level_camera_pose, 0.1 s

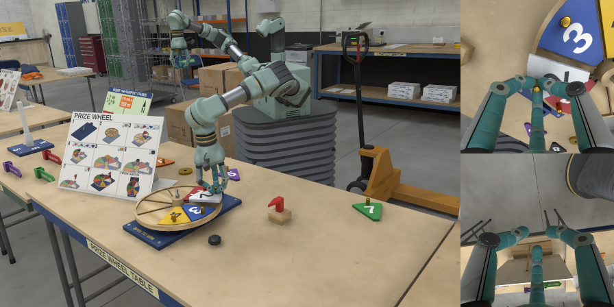R -283 274 2119, 0 100 0, 13 0 -99, 30, tips 0 -23 147, 20 12 147, -20 12 147. L -76 510 1062, 9 100 1, -89 8 -45, 5, tips 0 10 145, 10 -6 145, -9 -5 145. Base. Camera 1404, -2 35 94, 100 6 0
R429569780500600500513500401030t500500500i500500500m500500500 L481628516509600501411508455005t500500500i500500500m500500500 B500500500

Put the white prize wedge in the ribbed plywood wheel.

R429568780500600500513500401031 L480628515509600501411508455021t500478486i472516478m528516477
